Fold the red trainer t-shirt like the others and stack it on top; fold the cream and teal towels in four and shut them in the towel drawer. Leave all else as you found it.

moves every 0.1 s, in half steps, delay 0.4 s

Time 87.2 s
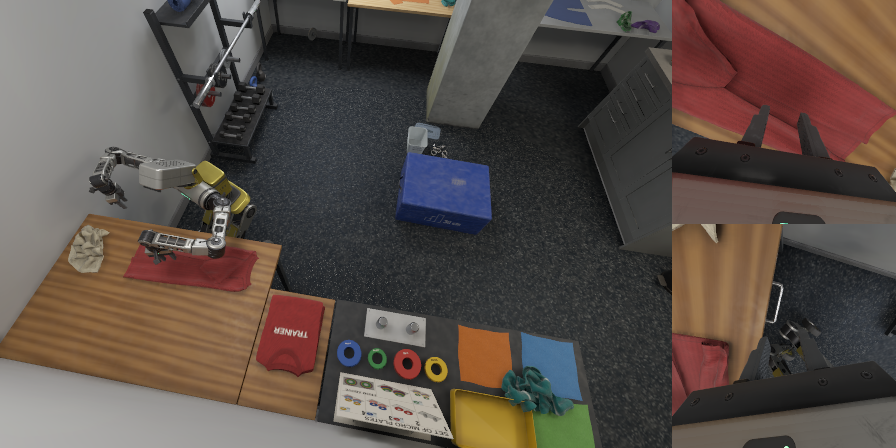C561 R211855473500600501464500593040e189824536 L292853391499600493401498488040e361817392

R525512459500466500500e503490456 L431514487487508501500
R525514459500468500500 L431516487487508501497
R525514459500468500500 L432514490487508501500
R526514457498466499500 L432514490487508501500
R526514457498466499500 L433516489489508502500
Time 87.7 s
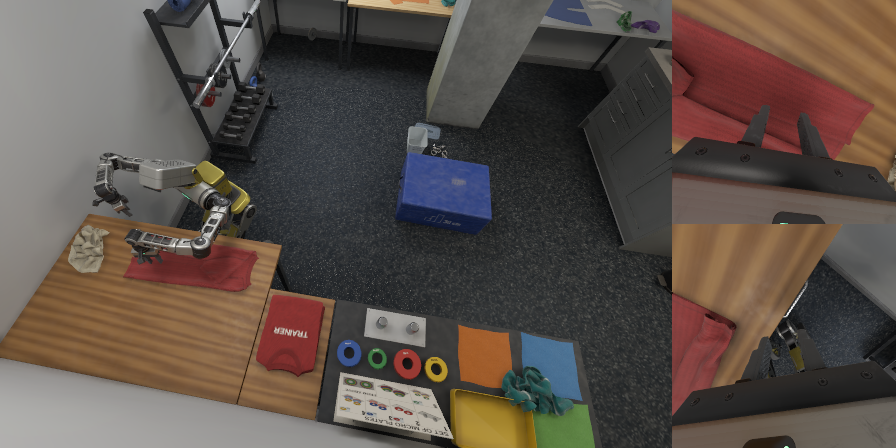C561 R218858463500600501439500579037e189823525 L276856388499598483400498495040e347816392

R526514457500468500500 L433516489487508501500
R526512457499468502500 L431514487487508501500
R525512459498466499500 L430514489487508501500
R525514459498466499500 L432514490487508501500
R525516459500468500500 L432514490487508501500
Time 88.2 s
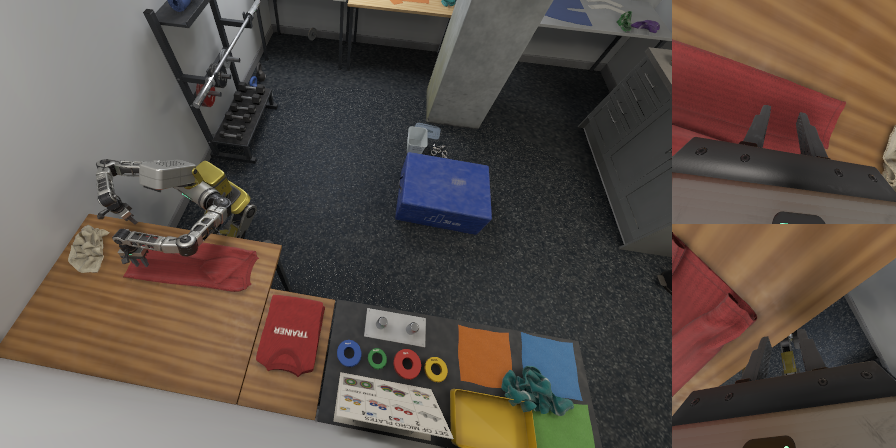C561 R224862451500600500417500556037e191823513 L257860385497596472400497502037e330817396

R523516462500468500500 L437518489487508501500
R520520467500470500500 L446522490490508501500
R516528477498480499500e510508475 L460528495493506500500
R512536486e504510486 L475534498
R509542494e501516491 L488542499
